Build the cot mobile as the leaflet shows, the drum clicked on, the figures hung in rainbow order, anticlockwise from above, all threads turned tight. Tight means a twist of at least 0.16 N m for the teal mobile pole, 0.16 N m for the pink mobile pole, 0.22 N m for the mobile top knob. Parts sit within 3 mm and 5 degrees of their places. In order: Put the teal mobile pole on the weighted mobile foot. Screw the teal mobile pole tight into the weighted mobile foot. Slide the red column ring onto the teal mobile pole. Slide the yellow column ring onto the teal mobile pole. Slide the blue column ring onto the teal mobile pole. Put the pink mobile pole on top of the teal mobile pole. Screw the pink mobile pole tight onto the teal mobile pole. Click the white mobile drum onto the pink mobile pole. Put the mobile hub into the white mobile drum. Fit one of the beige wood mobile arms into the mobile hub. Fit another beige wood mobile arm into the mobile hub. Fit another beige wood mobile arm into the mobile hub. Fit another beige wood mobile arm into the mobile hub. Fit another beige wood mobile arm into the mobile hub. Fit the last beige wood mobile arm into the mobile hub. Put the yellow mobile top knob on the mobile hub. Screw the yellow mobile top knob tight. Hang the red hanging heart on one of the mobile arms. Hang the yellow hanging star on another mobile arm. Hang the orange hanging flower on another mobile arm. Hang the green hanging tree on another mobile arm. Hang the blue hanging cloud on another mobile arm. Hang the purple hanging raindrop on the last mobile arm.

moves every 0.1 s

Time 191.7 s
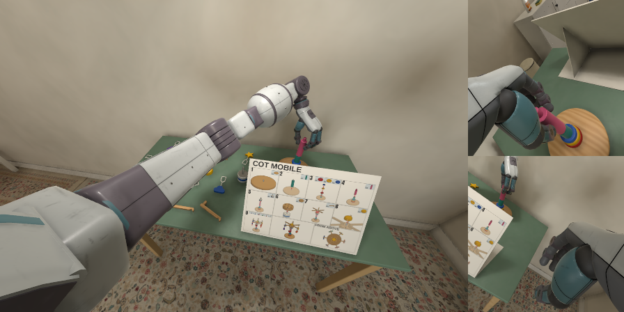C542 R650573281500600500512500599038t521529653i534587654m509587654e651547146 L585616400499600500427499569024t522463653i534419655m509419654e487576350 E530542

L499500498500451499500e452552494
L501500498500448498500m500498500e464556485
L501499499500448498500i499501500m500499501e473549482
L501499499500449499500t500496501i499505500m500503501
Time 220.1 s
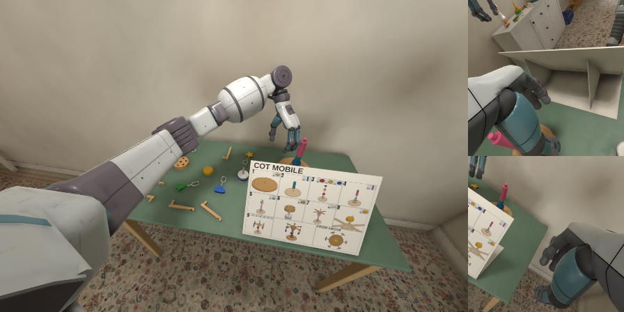C542 R650573281500600500512500599038t521529653i534587654m509587654e651547146 L549605385489599497442497582067t521486653i534399655m509398654e452577357 E530542

L450528495501490500500
L453536503502484497500
L458540510504478495500
L461542512504477494500
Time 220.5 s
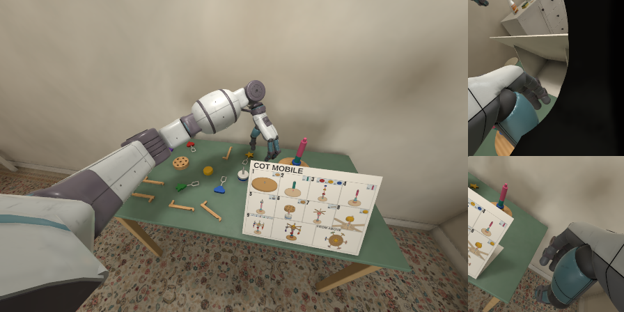C542 R650573281500600500512500599038t521529653i534587654m509587654e651547146 L531619385492600498427496568067t521486653i534399655m509398654e427586351 E530542

L462538511503480494500e444522475
L467530507502486495500
L475520503501492496500
L485510501500496498500
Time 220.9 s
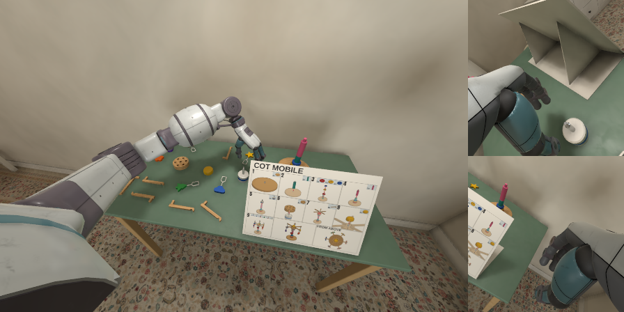C542 R650573281500600500512500599038t521529653i534587654m509587654e651547146 L518631388500600501414499551067t521486653i534399655m509398654e408592343 E530542

hold
hold
hold
hold
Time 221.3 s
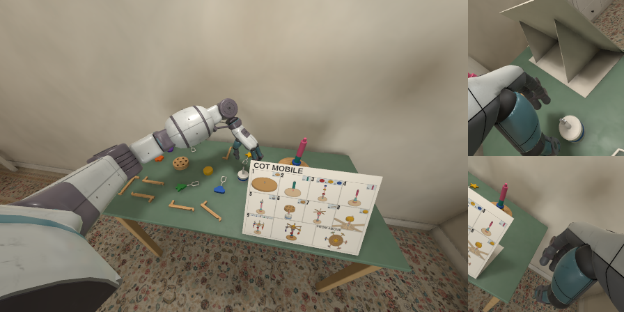C542 R650573281500600500512500599038t521529653i534587654m509587654e651547146 L516632389500600500413500550067t521486653i534399655m509398654e406592342 E530542

L497507496
L494516492
L492527491
L494532493
